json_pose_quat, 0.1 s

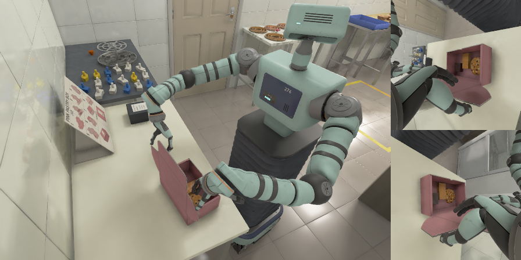R 579 -146 215, 47 0 -88, -47 85 -25, 54, tips 13 6 104, 17 73 106, 3 73 105. L 584 134 216, 47 -1 -88, 49 84 25, 55, tips 13 -5 104, 17 -72 105, 4 -73 105. Base. Camera 830 433 871, -44 -60 -67, -83 56 5
{"right": {"position": [0.579, -0.146, 0.215], "rotation": [0.231, -0.267, 0.933, -0.067], "gripper": 0.054, "thumb": [0.013, 0.006, 0.104], "index": [0.017, 0.073, 0.106], "middle": [0.003, 0.073, 0.105]}, "left": {"position": [0.584, 0.134, 0.216], "rotation": [0.233, 0.277, 0.930, 0.064], "gripper": 0.055, "thumb": [0.013, -0.005, 0.104], "index": [0.017, -0.072, 0.105], "middle": [0.004, -0.073, 0.105]}, "base": [0.000, 0.000, 0.000]}

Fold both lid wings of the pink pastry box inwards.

{"right": {"position": [0.593, -0.143, 0.193], "rotation": [0.227, -0.291, 0.927, -0.073], "gripper": 0.055, "index": [0.017, 0.072, 0.105]}, "left": {"position": [0.597, 0.131, 0.194], "rotation": [0.227, 0.301, 0.923, 0.072], "thumb": [0.013, -0.006, 0.104], "index": [0.017, -0.073, 0.105]}}
